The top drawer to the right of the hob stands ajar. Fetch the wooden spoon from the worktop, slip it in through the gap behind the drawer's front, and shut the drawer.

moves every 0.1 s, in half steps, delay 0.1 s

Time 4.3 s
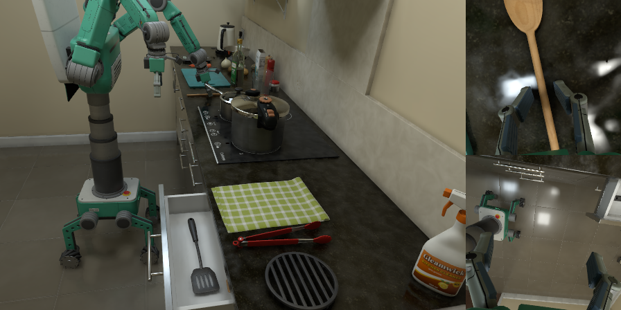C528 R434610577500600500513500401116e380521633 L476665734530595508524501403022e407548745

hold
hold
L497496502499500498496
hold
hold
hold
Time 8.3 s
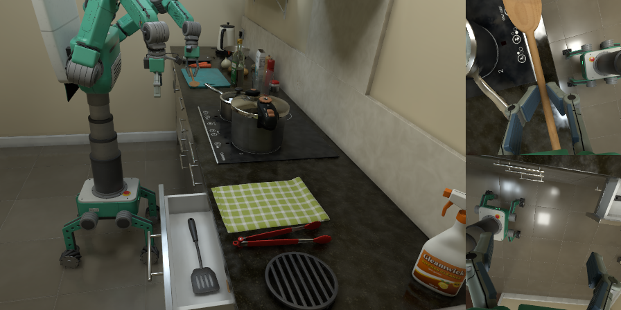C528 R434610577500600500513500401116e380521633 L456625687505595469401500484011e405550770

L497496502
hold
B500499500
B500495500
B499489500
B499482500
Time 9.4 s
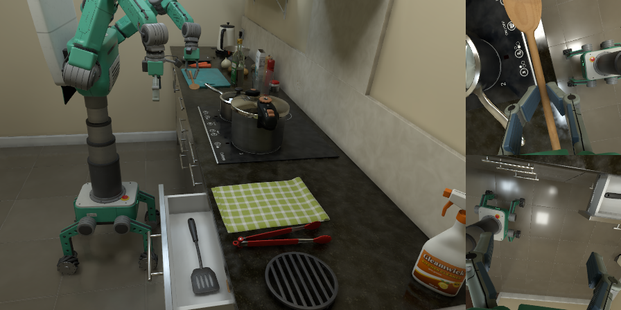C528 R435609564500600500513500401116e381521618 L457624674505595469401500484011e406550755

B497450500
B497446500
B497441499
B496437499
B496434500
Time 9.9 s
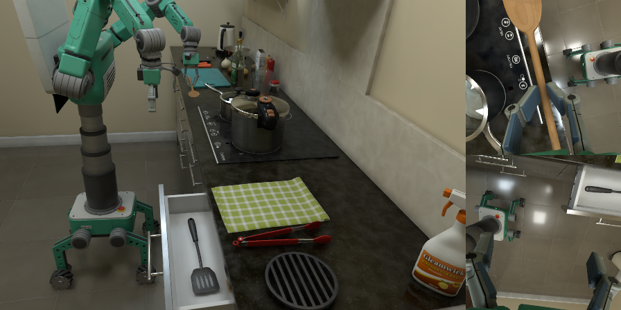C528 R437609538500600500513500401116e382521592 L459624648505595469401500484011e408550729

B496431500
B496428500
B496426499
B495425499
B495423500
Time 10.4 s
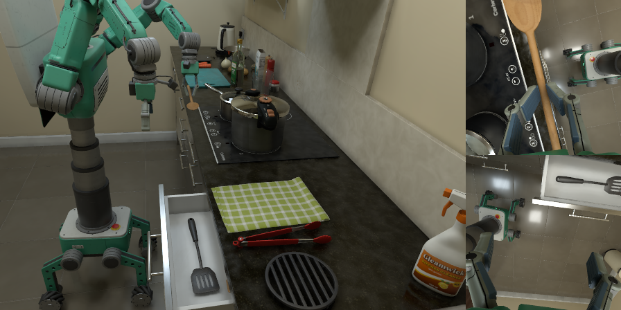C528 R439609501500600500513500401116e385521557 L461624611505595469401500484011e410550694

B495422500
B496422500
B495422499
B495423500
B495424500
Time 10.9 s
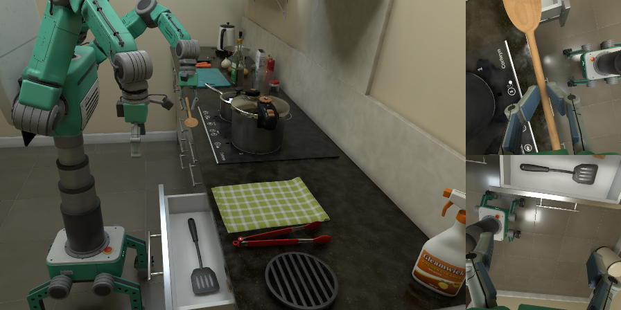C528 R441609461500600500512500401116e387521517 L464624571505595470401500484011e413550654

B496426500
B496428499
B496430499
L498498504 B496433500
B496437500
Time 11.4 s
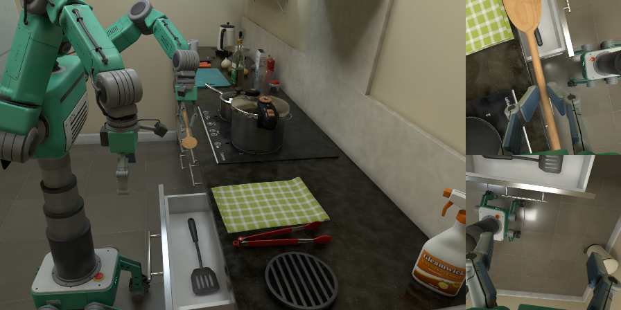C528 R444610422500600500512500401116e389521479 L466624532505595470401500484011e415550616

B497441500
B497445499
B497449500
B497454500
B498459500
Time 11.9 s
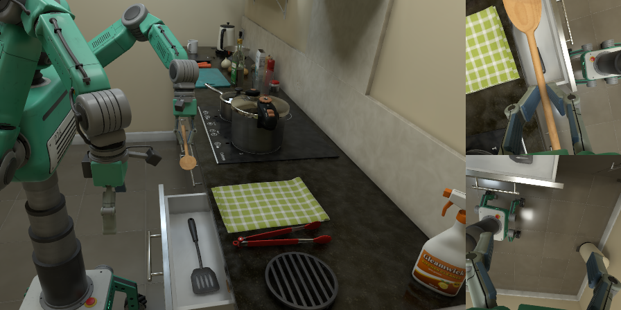C528 R446610392500600500512500401116e391521449 L468624502505595470401500484011e417550586

B498465499
B498471500
B498476500
B499482500
B499488500
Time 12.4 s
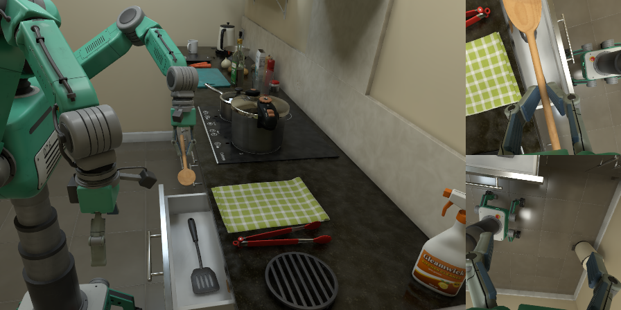C528 R446610375500600500512500401116e392521432 L469624485505595470401500484011e418550569

B500494500
hold
hold
hold
hold
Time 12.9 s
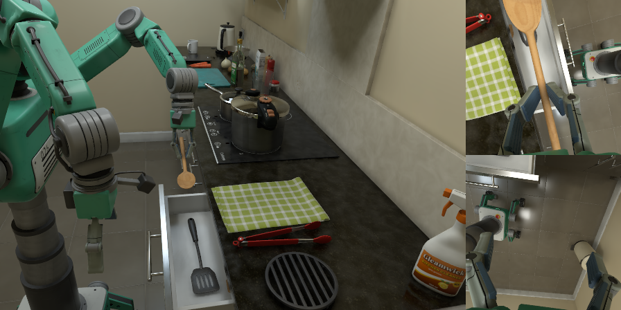C528 R447610372500600500512500401116e392521429 L469624482505595470401500485011e418550566

hold
L499518494499500503500
L501542490498500505500
L505570488497502511500
L507586484496502514500
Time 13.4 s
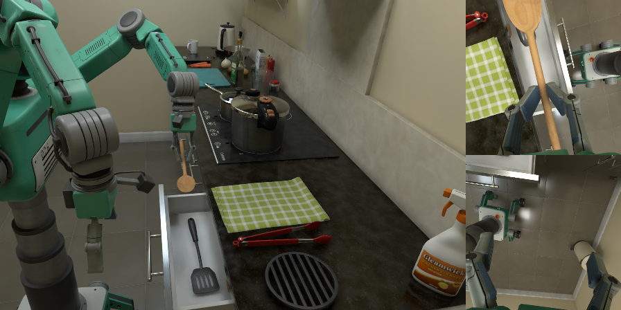C528 R446610372500600500512500401116e392521428 L469629481503595469401498485011e420552564

L506598483496502514500
L505600481496502514500e545578479
L502600483496502514500e542584481
L500602488496500514500e538586481
L498602492e529574481
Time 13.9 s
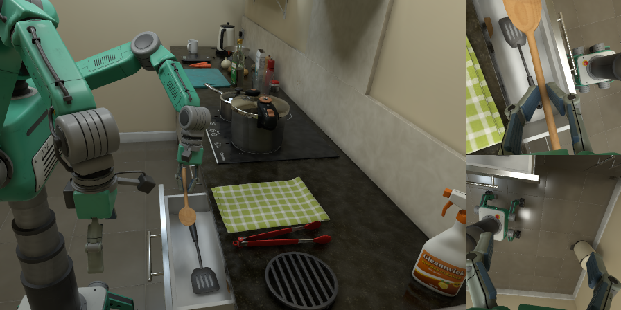C528 R447610372500600500512500401116e392521428 L471654476490594467402485487011e431570558

L495602496499500503500e522568483
L490602499e519566485
L489602501
L489596504
L489588504
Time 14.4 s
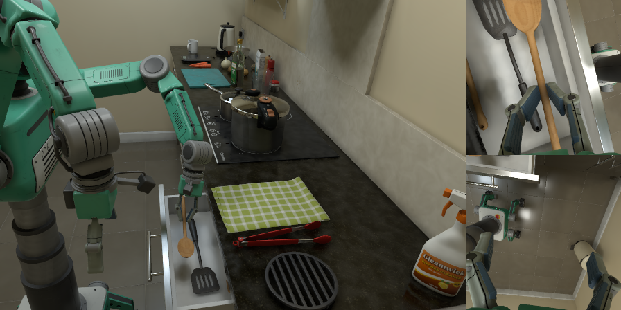C528 R447610372500600500512500401116e392521428 L470684475486593466403480487011e438590553

L490566503
L492546502
L494530501
L494520501500500500510
L496508500499500498508
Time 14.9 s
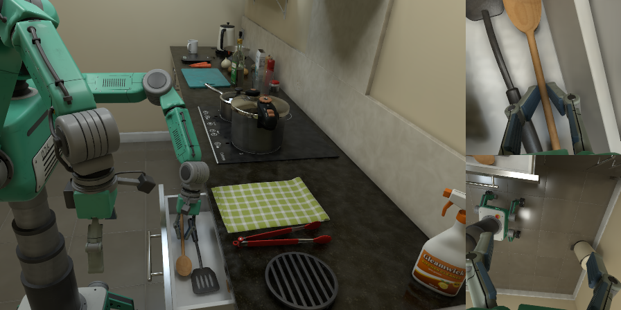C528 R447610372500600500512500401116e392521428 L469698475486593466403481487011e439597551

hold
hold
L498496504500500500500
hold
hold
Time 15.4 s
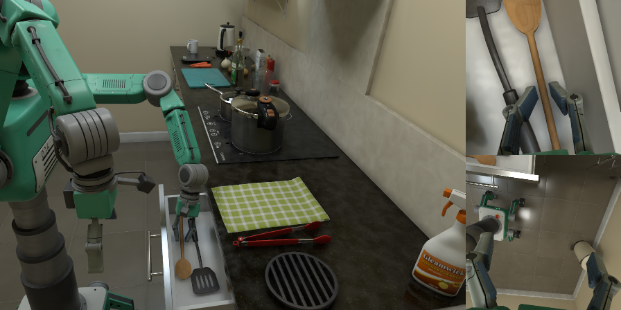C528 R447610372500600500512500401116e392521428 L468699475487593466403481487020e439598551

hold
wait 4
L504474502
L509446504
L515414506e495462516
L514398504502500499500
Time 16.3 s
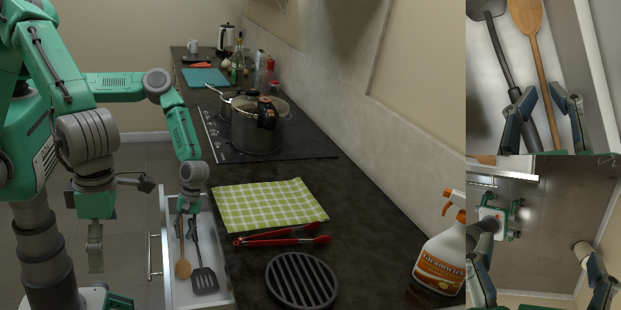C528 R447610372500600500512500401116e392521428 L470695475487593466403481487020e438595552

L512388500510496497500
L500388491520494491497
L476404477526494485500
L452430468528494480491
L424462460523496476500e454402411
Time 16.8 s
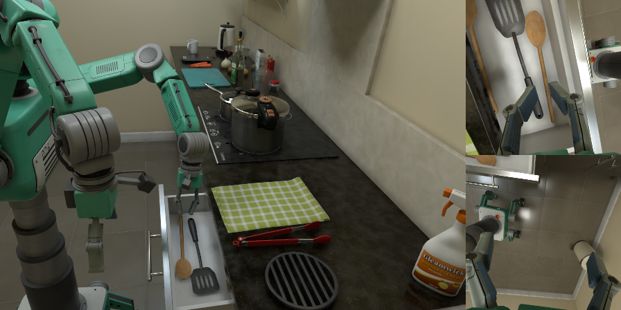C528 R447610372500600500512500401116e392521428 L469667473495598479402491481020e431566543

L413484460518496476500e450416409
L436496476510498485500e476466454
L473498492e510514510
L498500504500500500500e532548548
Le537560553
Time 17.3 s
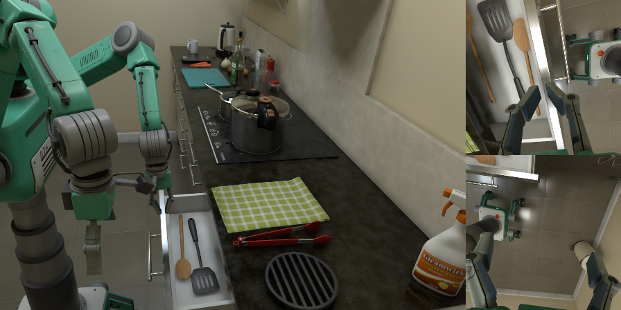C528 R446610371500600500512500401116e392521428 L455664465510599490402507479011e426557533

L498498504500500500496e531560547
L464500486504500491500e511520499
L427504468511500482500e485476437
L428504467509500483500e489484444
L463502484e512530498
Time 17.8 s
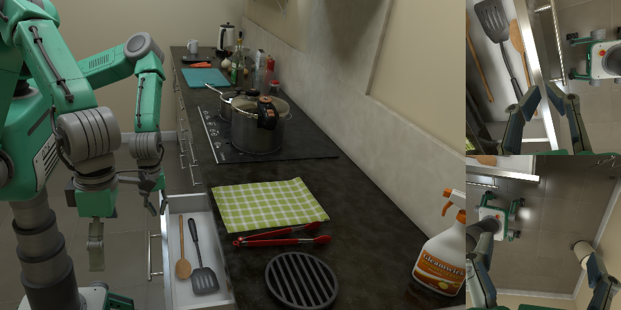C528 R447609372500600500512500401116e392521428 L449665463515599493403514479011e429563536

L494500501e533566541
Le536578547
L499498507500500500500e531580538
Le526584534
Le522588531
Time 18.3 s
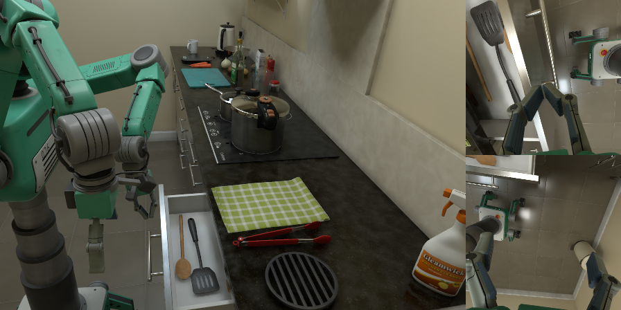C528 R447610372500600500512500401116e392521428 L445665462519598495404517479004e435576541

Le518588527
L496500498500500500495e513586518
L469516490506498490500e508562482
R497496502 L434538477514498476500e502528427
L425568473517500470500e497518398
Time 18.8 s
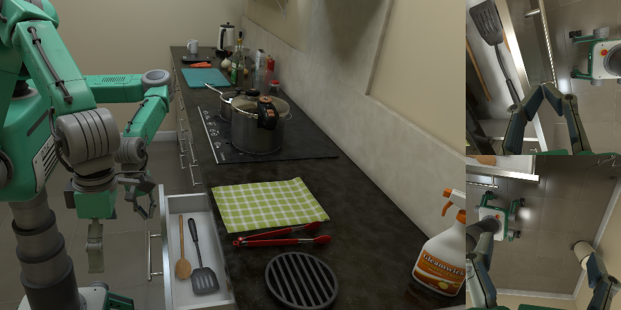C528 R447610372500600500512500401116e392521428 L441668460523597498405522479000e439597540

L444590481517500470500e493530403
Re504504500 L469604494513498479500e493548426
L487604501506498487500e493572460
L507582505e496564489
L522560510e498544505
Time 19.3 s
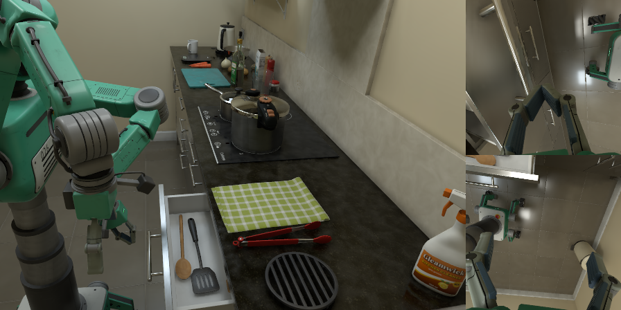C528 R447610371500600500512500401116e392521428 L431692457541591509411542482000e437610524

L536528512e502516515
L541508511e503504517
L554498513e505492525
L567496517e504494523
L591496522e504496528
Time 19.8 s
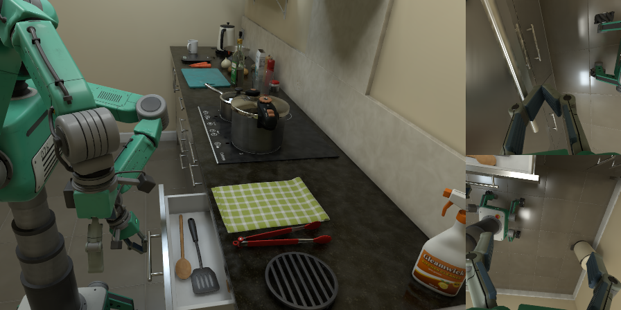C528 R447610372500600500512500401116e392521429 L440698459541591508411541482000e438611528

L603496524e504496532
L609496526e504496523
L608496524e503498517
L606496525e501502518
L603494524e500506509
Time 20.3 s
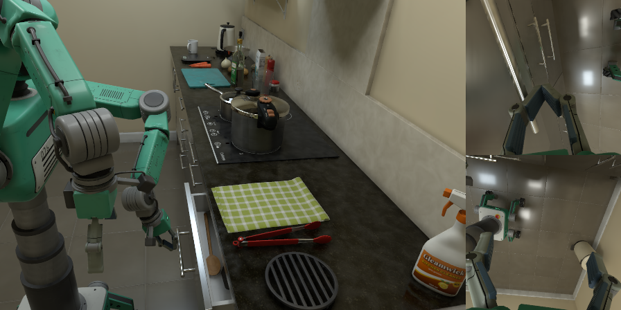C528 R446610372500600500512500401116e392521428 L467698464541591508411542482000e439610535

L592494521e499508507
L574494518
L551496513
L530494508
L517496506
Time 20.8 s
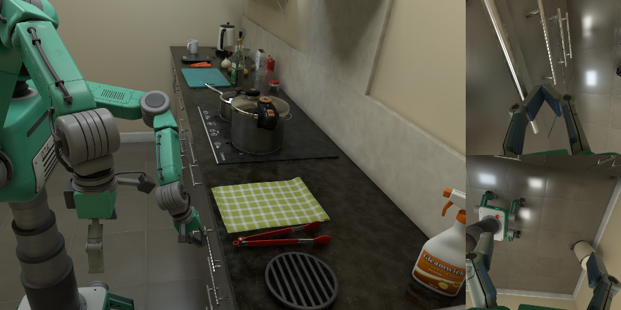C528 R447610372500600500512500401116e392522428 L486698468541591508411542482000e439611536

L514496504
L508498502
hold
hold
L483492498
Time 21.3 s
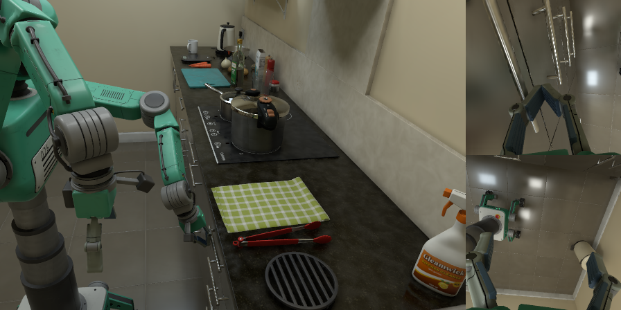C528 R446609372500600500512500401116e392522428 L488698469541591508411542482000e439611535

L457486492500500500527e501494506
L422472484e502482503
L404458481500500500540e501470506
L401444480500500500540e502460499
L410442482500500500540e500464500
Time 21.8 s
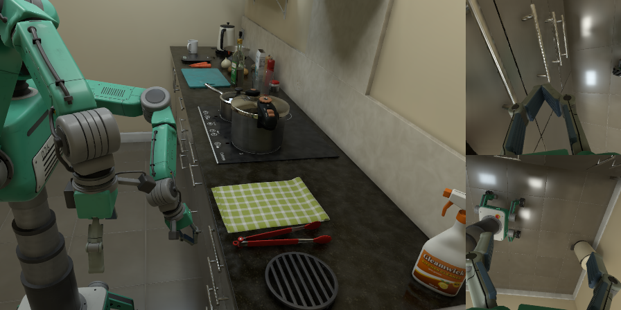C528 R447609372500600500512500401116e392521428 L475693466542591508411542482000e439607537

L431450488500500500540e500472496
L450464494501500502540
L473482497501500502531
L488492500
hold
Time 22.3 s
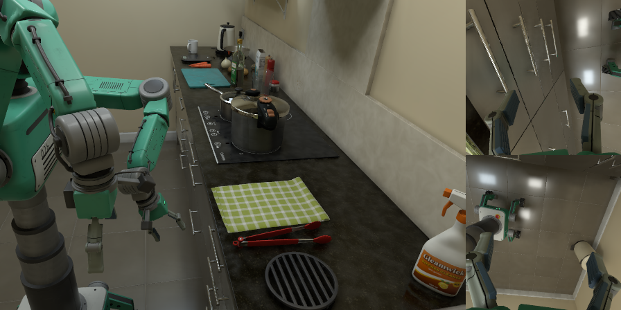C528 R447610372500600500512500401116e393520428 L460683463541591508411542482080e439600536

hold
hold
hold
hold
hold
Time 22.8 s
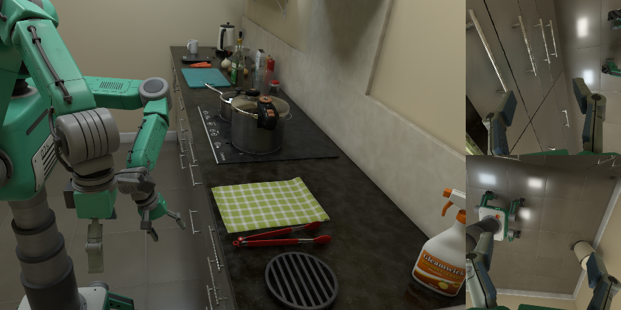C528 R447610372500600500512500401116e392521428 L460683463541591508411542482080e439600536

hold
hold
hold
hold
hold
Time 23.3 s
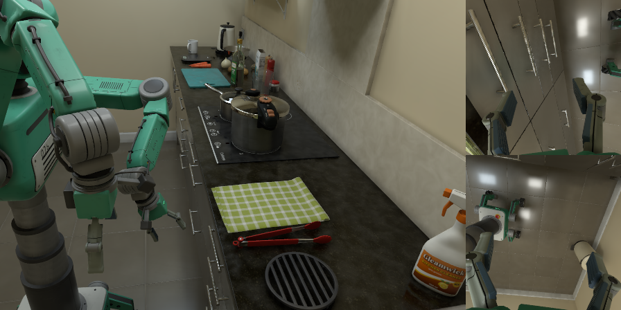C528 R447610372500600500512500401116e392521428 L460683463541591508411542482080e439600536

done
